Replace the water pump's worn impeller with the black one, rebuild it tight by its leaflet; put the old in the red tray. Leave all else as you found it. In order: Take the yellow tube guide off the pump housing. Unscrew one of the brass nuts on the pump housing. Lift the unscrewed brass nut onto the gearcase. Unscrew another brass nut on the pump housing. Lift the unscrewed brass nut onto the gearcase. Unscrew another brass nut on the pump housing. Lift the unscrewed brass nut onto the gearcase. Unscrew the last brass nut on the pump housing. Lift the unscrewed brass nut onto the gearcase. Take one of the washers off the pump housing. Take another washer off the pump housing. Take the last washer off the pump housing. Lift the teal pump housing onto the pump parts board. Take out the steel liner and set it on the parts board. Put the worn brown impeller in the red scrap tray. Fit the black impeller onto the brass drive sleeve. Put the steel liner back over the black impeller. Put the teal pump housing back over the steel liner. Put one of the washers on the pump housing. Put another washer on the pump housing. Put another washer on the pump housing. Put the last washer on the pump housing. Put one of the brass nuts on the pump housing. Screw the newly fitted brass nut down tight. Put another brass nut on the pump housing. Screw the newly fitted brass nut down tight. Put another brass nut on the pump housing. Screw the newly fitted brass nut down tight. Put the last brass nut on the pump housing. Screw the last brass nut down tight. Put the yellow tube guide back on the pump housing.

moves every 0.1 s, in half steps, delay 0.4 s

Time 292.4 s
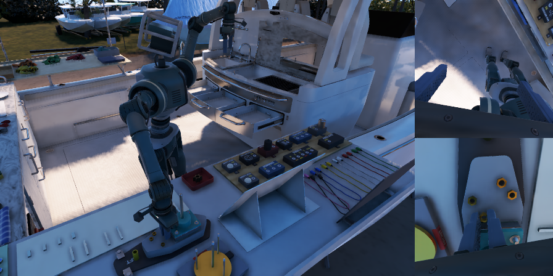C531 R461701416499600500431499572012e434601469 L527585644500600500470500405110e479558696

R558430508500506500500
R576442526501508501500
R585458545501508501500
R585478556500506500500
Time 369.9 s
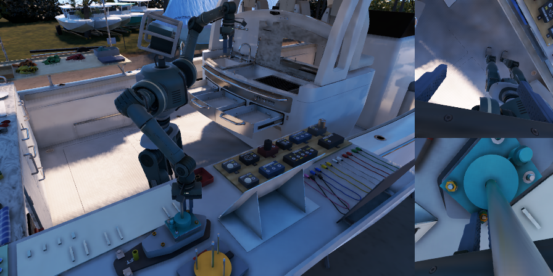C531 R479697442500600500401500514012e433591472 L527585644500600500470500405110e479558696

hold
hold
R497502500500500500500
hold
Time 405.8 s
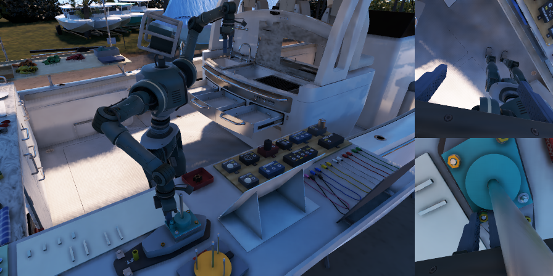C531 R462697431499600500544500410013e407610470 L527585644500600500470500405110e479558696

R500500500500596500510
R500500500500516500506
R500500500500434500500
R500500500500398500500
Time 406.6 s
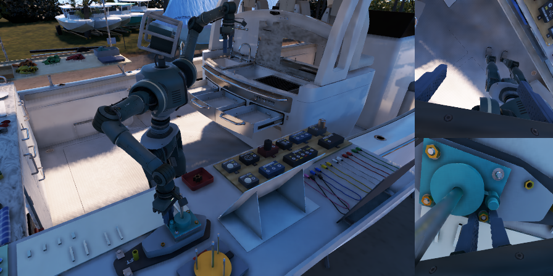C531 R462697431499600500476500403018e407609470 L527585644500600500470500405110e479558696

R500500500500566500500
R500500500500604500500
R500500500500610500496
R500500500500610500500
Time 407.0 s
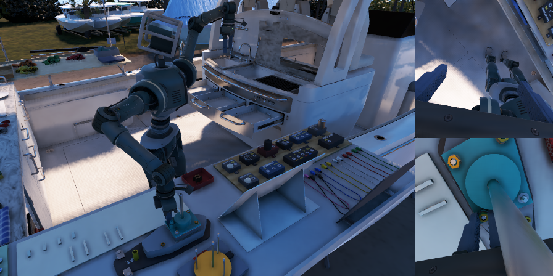C531 R462697431499600500544500410013e407610470 L527585644500600500470500405110e479558696

R500500500500602500500
R500500500500562500500
R500500500500520500500
hold
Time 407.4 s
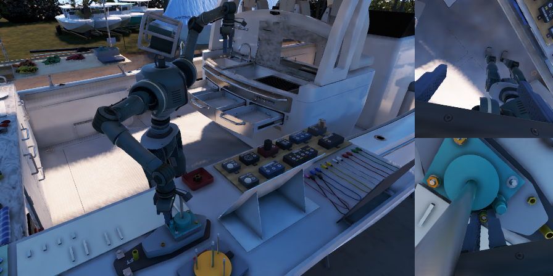C531 R462697431499600500470500404012e408609470 L527585644500600500470500405110e479558696

hold
R500500500500454500510
R500500500500408500506
R501500499500392500500
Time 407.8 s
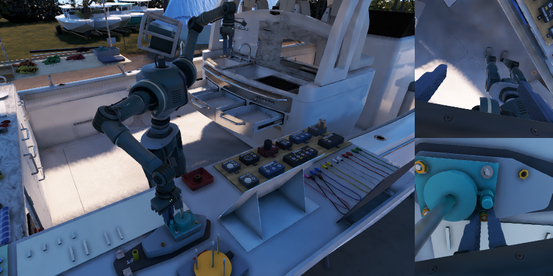C531 R462697431499600500437499422012e408609470 L527585644500600500470500405110e479558696

R501500499500390500500
R500500500500390500500
R500500500500406500491
R500502500501484501500
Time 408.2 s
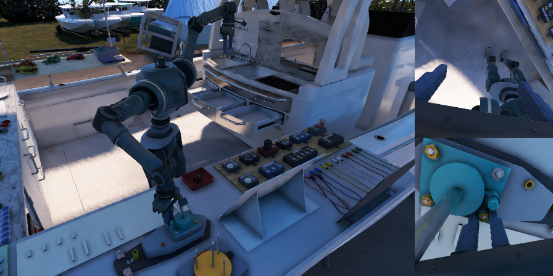C531 R462697431499600500477500403018e407610470 L527585644500600500470500405110e479558696

R501500499500566500500
R501500499500602500500
R500500500500610500496
R500500500499612499500
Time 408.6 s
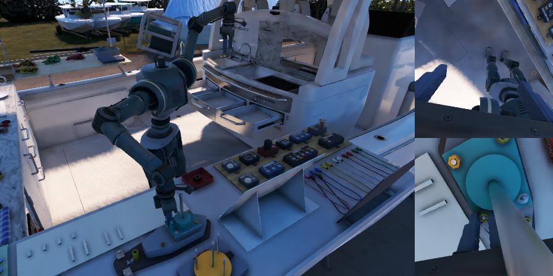C531 R463697431499600500544500410013e407610470 L527585644500600500470500405110e479558696

R501500499499594499510
R500500500500516500506
R500500500500434500500
R500500500500398500500
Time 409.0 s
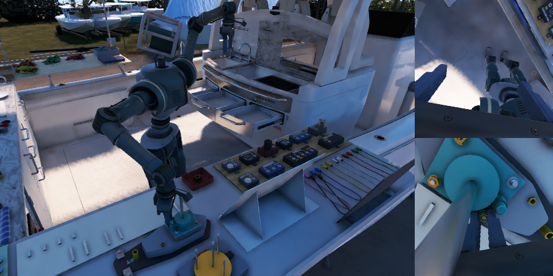C531 R462697431499600500470500404012e407609470 L527585644500600500470500405110e479558696

R500500500500390500500
R500502500500390500500
R500502500500406500491
R500500500500484500500
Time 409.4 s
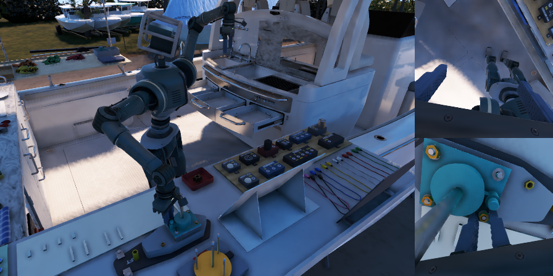C531 R463697431499600500476500403018e407610470 L527585644500600500470500405110e479558696

R500500497500566500500
R499500499500602500500
R499500499500610500496
R500500500500610500500
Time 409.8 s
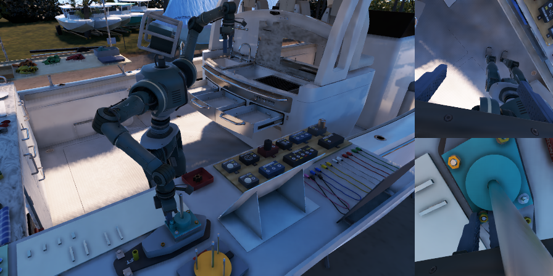C531 R463698431499600500544500410013e407610470 L527585644500600500470500405110e479558696

R500500500500594500510e507490499
R500500500500516500506
R500498500499434501500
R500500500500398500500
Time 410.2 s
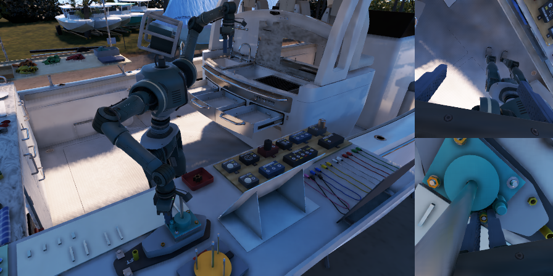C531 R463698431499600500471500404012e407609470 L527585644500600500470500405110e479558696

R500500500500390500500
R500500500500390500500
R500500500500406500491
R500502500500484500500
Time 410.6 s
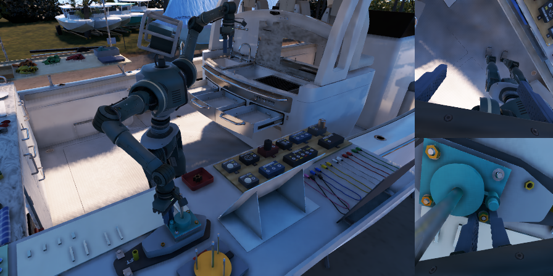C531 R463697431499600500477500403018e408609470 L527585644500600500470500405110e479558696

R501500499500566500500
R501500499500602500500
R501500499500610500496
R501500499500610500500
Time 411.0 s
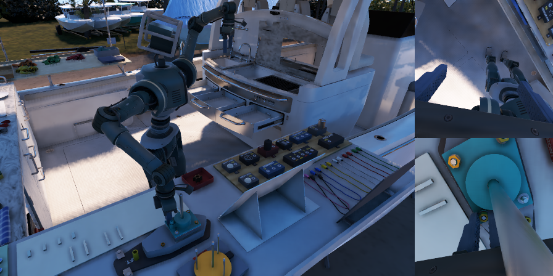C531 R462697431499600500544500410013e407610470 L527585644500600500470500405110e479558696

R501500499500594500510
R501500499500516500506
R501500499499434499500
R501500499499398499500
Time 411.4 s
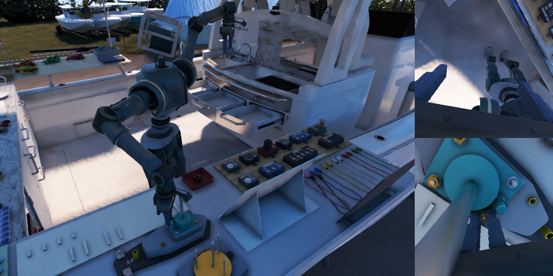C531 R462698431499600500471500404012e408609469 L527585644500600500470500405110e479558696

R501500499500390500500
R501500499500388500500
R500502500500404500491
R499502501500484500500
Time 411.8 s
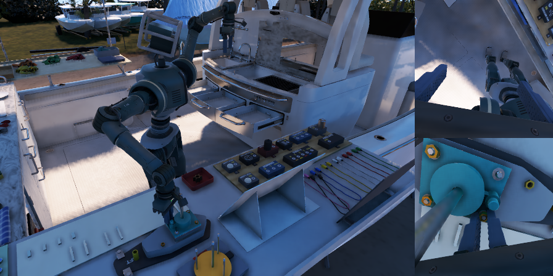C531 R462698431499600500476500403012e408609470 L527585644500600500470500405110e479558696

R499502499500566500500
R499502499500602500500
R499502499500610500495
R500500500500610500500
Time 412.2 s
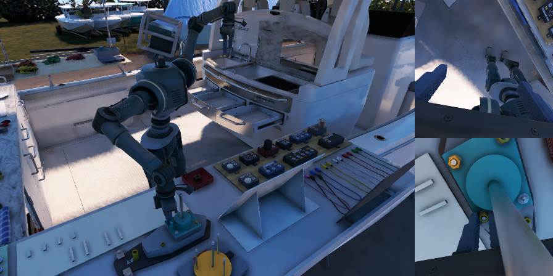C531 R463697431499600500544500410014e407610470 L527585645500600500470500405110e479558696

R500500500500594500510
R500500500500516500504
R500500500500434500500
R500502500500398500500
